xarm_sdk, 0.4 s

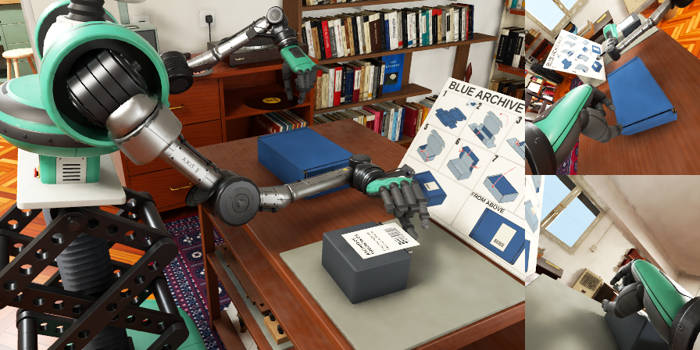R 549 -433 814, -16 -84 -52, -8 -52 85, 20, tips 15 22 125, 15 71 125, 6 43 74, -10 40 66, -22 39 60. L 589 116 905, -1 0 -100, -17 98 0, 17, tips 15 -24 124, 15 -70 125, 6 -44 74, -10 -40 66, -21 -39 60. Base. Camera -4 -962 1298, 37 81 -46, 91 -42 -2
right.set_servo_cartesian([549.3, -432.5, 813.7, 121.5, 0.9, -10.5])
right.set_gripper_position(179)
right.move_thumb(15.1, 22.1, 124.6)
right.move_index(15.2, 71.3, 125.2)
right.move_middle(6.2, 43.5, 74.1)
right.move_ring(-9.9, 40.1, 66.2)
right.move_little(-21.5, 39.1, 59.7)
left.set_servo_cartesian([588.6, 116.1, 904.8, 179.7, -0.7, -170.0])
left.set_gripper_position(152)
left.move_thumb(15.1, -24.4, 124.3)
left.move_index(15.4, -69.5, 125.4)
left.move_middle(6.3, -43.6, 73.9)
left.move_ring(-9.8, -40.4, 65.9)
left.move_little(-21.4, -39.0, 59.8)
base.move(0.0, 0.0, 0.0)

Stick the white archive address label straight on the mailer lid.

right.set_servo_cartesian([533.4, -430.7, 811.8, 121.9, 0.6, -10.4])
right.set_gripper_position(180)
right.move_thumb(15.0, 22.2, 124.6)
right.move_index(15.0, 71.5, 125.2)
right.move_middle(5.8, 43.4, 74.6)
right.move_ring(-10.0, 40.1, 66.5)
right.move_little(-21.0, 39.8, 59.5)
left.set_servo_cartesian([588.5, 116.0, 904.7, 179.7, -0.7, -170.0])
left.set_gripper_position(151)
left.move_thumb(14.9, -24.4, 124.2)
left.move_index(15.3, -69.8, 125.3)
left.move_middle(5.9, -43.7, 74.5)
left.move_ring(-10.6, -40.5, 65.8)
left.move_little(-21.2, -39.0, 59.9)
base.move(0.1, 0.0, 0.0)
